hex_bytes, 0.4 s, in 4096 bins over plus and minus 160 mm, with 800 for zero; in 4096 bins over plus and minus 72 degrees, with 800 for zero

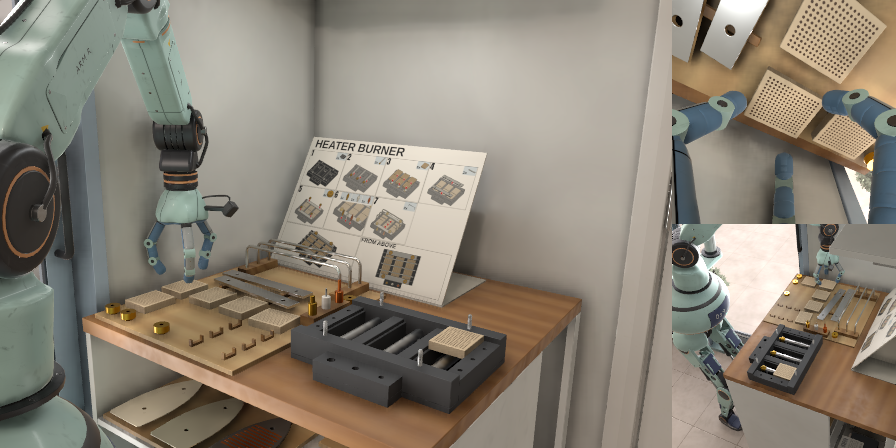R -273 350 1085, 0 100 0, -60 0 -80, 71, tips 0 -43 146, 38 22 146, -38 22 147. Base. Camera 405, 0 24 97, 100 -2 0

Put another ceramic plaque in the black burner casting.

7F9805834800800800819800800800800800800800800800800800800
